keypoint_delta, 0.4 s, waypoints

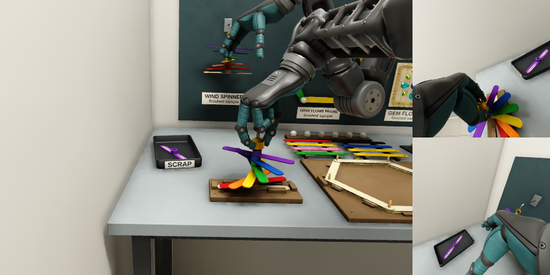R 88 32 799, -28 92 -27, -69 0 73, 96, tips 15 -12 123, 21 106 124, 4 106 125, -13 107 122. L 106 186 568, 1 100 0, 93 0 37, 18, tips 15 -30 124, 23 -62 126, 7 -64 125, -10 -43 55. Camera 300, 1 31 95, 100 -3 0

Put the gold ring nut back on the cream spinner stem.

R500500499 L501501498486500480513500522t501487497i499507498m499506498r500500500
